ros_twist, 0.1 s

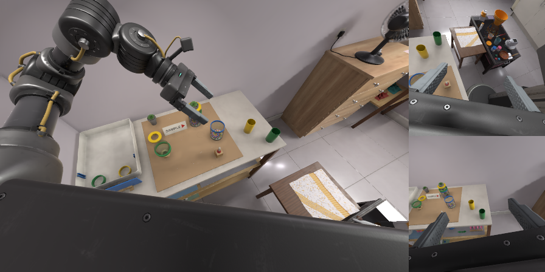R 329 -524 1384, 79 45 -42, 54 -83 14, 110. L 404 38 1301, -9 -76 -64, -99 3 10, 104. Base. Head 7 57. Camera 120 9 1586, 54 6 -84, 12 -99 0

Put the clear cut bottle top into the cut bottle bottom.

right_twist: {linear: {x: 0.000, y: 0.000, z: 0.000}, angular: {x: 0.00, y: 0.00, z: 0.00}}
right_gripper: {position: 0.110}
left_twist: {linear: {x: 0.053, y: 0.148, z: -0.193}, angular: {x: 0.19, y: 0.07, z: 0.56}}
left_gripper: {position: 0.104}
cmd_vel: {linear: {x: 0.000, y: 0.000}, angular: {z: 0.00}}
head: {pan: 0.00, tilt: 0.00}
